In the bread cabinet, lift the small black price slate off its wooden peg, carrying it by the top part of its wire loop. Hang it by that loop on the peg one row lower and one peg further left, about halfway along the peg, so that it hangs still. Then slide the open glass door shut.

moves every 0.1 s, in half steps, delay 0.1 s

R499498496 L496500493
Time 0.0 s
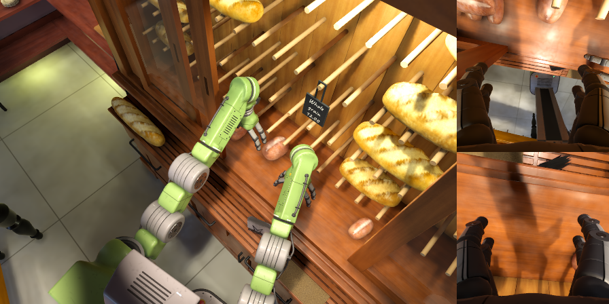C560 R545803381500600500420500560126t518426647i518574647m482574647r482426647e517762312 L498764422500600500580500440126t518574647i518426647m482426647r482574647e454726362

R497494495502496499500t500506500i500494500m500494500r500506500 L497500495503500498500
R492488491504488495500t500512500i500489500m500489500r500511500 L496502493508500494500
R488480489508480490500i500489500m500489500r500511500 L491508487513500491500
R484472487510472486500t500509499i500489499m500489499r500511499 L486510483517500486500
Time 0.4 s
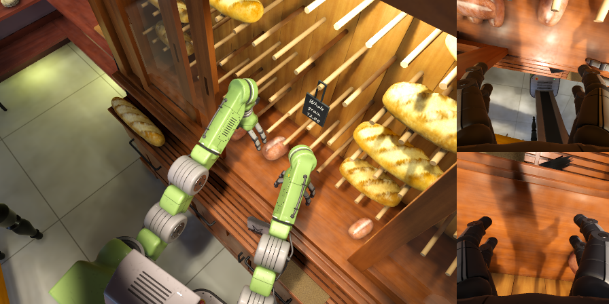C560 R544800381504600503415501553111t518437647i518564647m482564647r482436647e515763310 L498765422504600505580500441126t518574647i518426647m482426647r482574647e453732360

R481468486511466483500t500506500i500489500m500489500r500511500 L485508481521500484500
R478462485511460481500t500506500i500489500m500489500r500511500 L485508481526500481500
R477456484512454478500t500506500i500488500m500488500r500512500 L485512481529500479500
R478452485510452475500t500507500i500489500m500489500r500511500 L480520477531500477500
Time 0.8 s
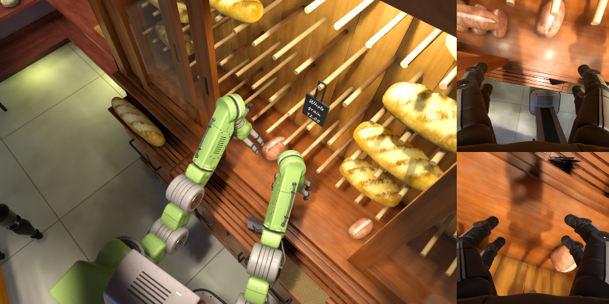C560 R541793379514598513405509530093t518443647i518553647m482553647r482447647e510765305 L496767419516596521580500440126t518574647i518426647m482426647r482574647e449747355

R481452489506452472500t500507500i500489500m500489500r500511500 L475526473529498479500
R484454494503456472500t500508500i500488500m500488500r500512500 L467540464525498483500
R485456495501460473500t500508500i500488500m500488500r500512500 L458554458520498487500
R488454496498462472500t500509500i500490500m500490500r500510500 L451566451515496490500
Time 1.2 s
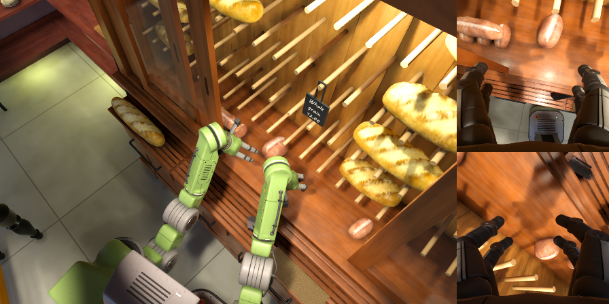C560 R537783378527593525404529497071t518452647i518539647m482540647r482460647e504766299 L490774414530586541581500441126t518574647i518426647m482426647r482574647e442773346

R488450496499460469500t500509500i500495500m500495500r500505500 L447574444510494493500
R489448498497458466500t500510500i500496500m500496500r500504500 L443576442508494494500
R489446498496456464500t500502500i500495499m500495499r500505499 L438578445508494494500
R490446499496456464500t500512498i500479495m500479495r500521495 L430574452507492496500
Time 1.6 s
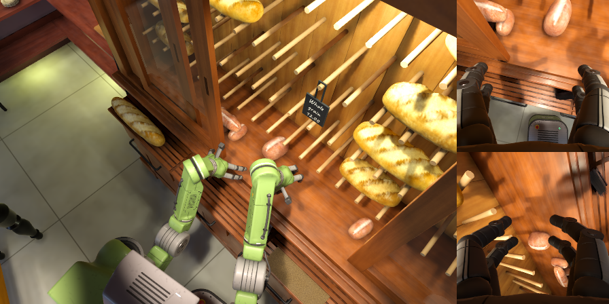C560 R534771378541585535423552464051t518464647i518531647m482531647r482469647e498763295 L476791401534578552583500445126t518574647i518426647m482426647r482574647e428802329

R490448499496458464500t500504500i500499500m500499500r500501500 L421566464503488498500
R491446501495460463500t500505500i500504501m500504501r500496501 L412556479500484500500
R495446503492460462500 L406546495498482501500
R494446506491462461500 L402538504497482502500
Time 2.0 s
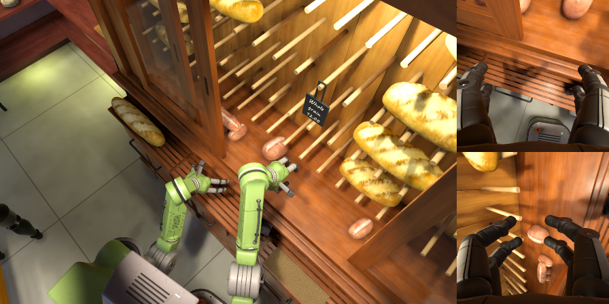C560 R533760379549575544450566443042t518469646i518528646m482528646r482472646e495763293 L460801396531576557588500452126t518574647i518426647m482426647r482574647e419813319

R494446506488464460500 L401534510497480502500
R496446508487464458500 L400530511497478502500
R498446508485466459500 L400530511497480502500
R501446509484468458500 L401528510497480502500
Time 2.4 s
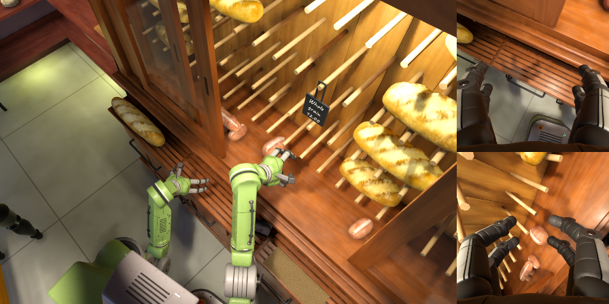C560 R532747382558562553494568426045t518469646i518531647m482531647r482469647e492760292 L435809399521578559594499467126t518574647i518426647m482426647r482574647e411818312

R500446512483470456500 L401526510497480502500
R500446512482472454500 L400528508497478502500
R503446512482474454500 L401528510497478502500
R504446514482474454500 L403526509497480502500
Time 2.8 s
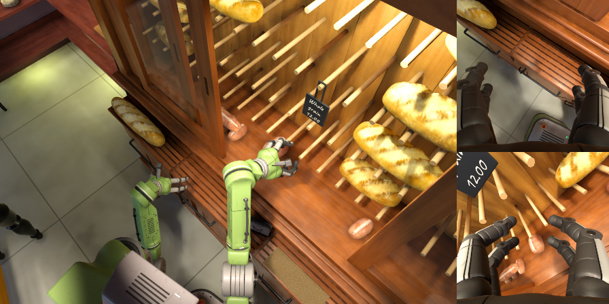C560 R533736385564551557528554421045t518469646i518531647m482531647r482469647e490757292 L416814401513579560598499480126t518574647i518426647m482426647r482574647e409820310

R507446517482474454500 L403526509498480501500
R512446521480476456500 L403526509498480501500
R518442527480476456500 L407522508499480503500
R525444534480478458500e515522569 L423520507499484503500e493502504
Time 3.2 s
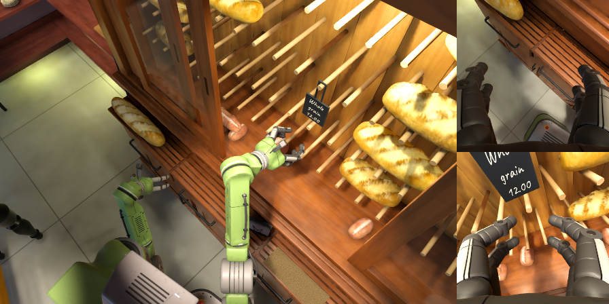C560 R535724390568538563557527422045t518469646i518531647m482531647r482469647e490754294 L394821404504580559600499495126t518574647i518426647m482426647r482574647e406822311

R535450539482484466500e520514573 L446514505498488501500
R538460540487488473500e520486542 L468508502498492501500e494506513
R530468528492492481500 L487500499e496512512
R516486513496496491500 Le497510507
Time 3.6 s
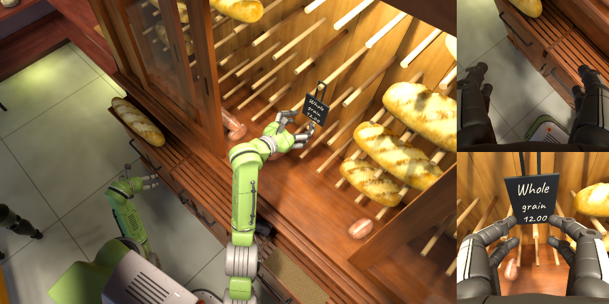C560 R542714399569531566569502428045t518469646i518531647m482531647r482469647e493752304 L383824405499581559600499502126t518574647i518426647m482426647r482574647e404822313

R506490501
hold
hold
hold
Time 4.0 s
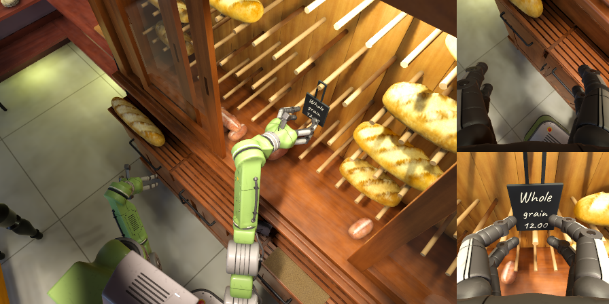C560 R543713401569529567570500428045t518469646i518531647m482531647r482469647e494750305 L383823405499581559600500502126t518574647i518426647m482426647r482574647e404823313

hold
R501498494
R502498492 L502496496
hold
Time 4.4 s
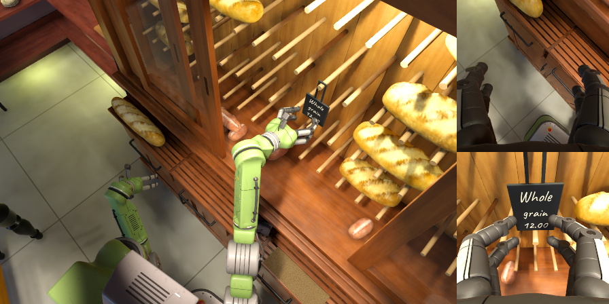C560 R543713401569529567570500428045t518469646i518531647m482531647r482469647e494750305 L383823405499581559600500503126t518574647i518426647m482426647r482574647e404823314

hold
hold
hold
R501496497 L501496497
R501486494e500486500 L501486497e500488500
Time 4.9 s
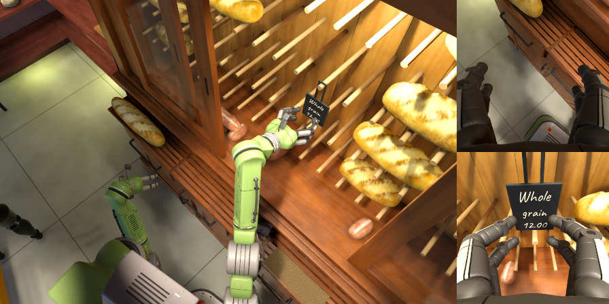C560 R543713400569529567570500428045t518469646i518531647m482531647r482469647e495750305 L384823405499581559600500502126t518574647i518426647m482426647r482574647e404823314

R501472494e500474500 L499472496e500474500
R501460494e501462502 L499460496e499464503
R499452496e499454503 L499452496e499458506
R499448496e499450503 L501448497e499454506
